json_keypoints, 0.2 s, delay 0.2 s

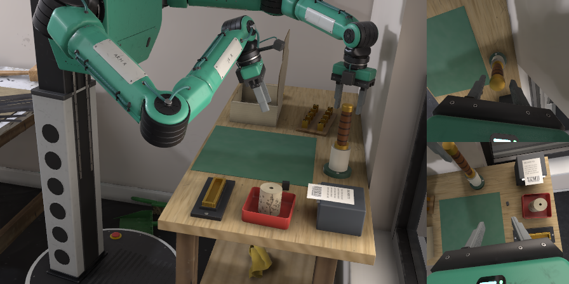R 546 -8 237, 40 8 -91, 20 -98 0, 61. L 754 133 214, -1 0 -100, 96 -29 -1, 55. Base. Camera 868 -1295 716, -31 85 -42, 93 36 4
{"right": {"points": [497.4, -17.7, 345.8, 537.9, 32.1, 236.6, 554.1, -47.5, 236.5]}, "left": {"points": [754.6, 133.4, 333.5, 789.9, 122.6, 213.3, 717.8, 144.4, 213.8]}, "base": [0.0, 0.0, 0.000]}

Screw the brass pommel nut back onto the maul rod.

{"right": {"points": [497.4, -17.9, 345.9, 537.9, 31.8, 236.6, 554.1, -47.8, 236.6]}, "left": {"points": [740.4, 138.8, 376.4, 779.3, 128.7, 257.2, 707.2, 150.5, 255.6]}, "base": [0.0, -0.1, 0.000]}
